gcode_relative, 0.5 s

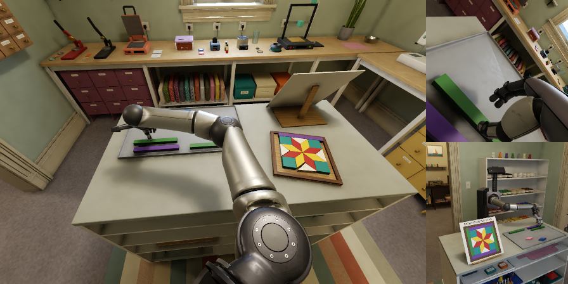R 632 -281 58, 0 0 -100, 71 -70 0, 32, tips 12 17 104, 20 62 105, 6 62 105, -9 34 55. Base. Head -50 47. Camera 103 -63 556, 44 -52 -73, -77 -64 0

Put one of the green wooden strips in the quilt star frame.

G91 G1 X-1.8 Y-0.3 Z0.0 A0.0 B0.0 C0.0 S31.7
